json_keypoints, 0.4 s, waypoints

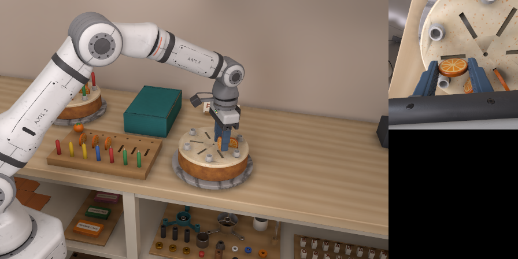R 544 -387 120, -1 0 -100, 75 66 0, 42. Base. Camera -398 -674 752, 80 32 -52, 39 -92 4
{"arm": {"points": [545.2, -387.2, 240.0, 521.1, -407.2, 120.1, 567.5, -366.0, 119.9]}, "base": [0.0, 0.0, 0.000]}

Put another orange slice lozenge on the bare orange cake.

{"arm": {"points": [545.3, -388.4, 223.7, 521.4, -408.2, 103.7, 567.4, -367.4, 103.6]}}
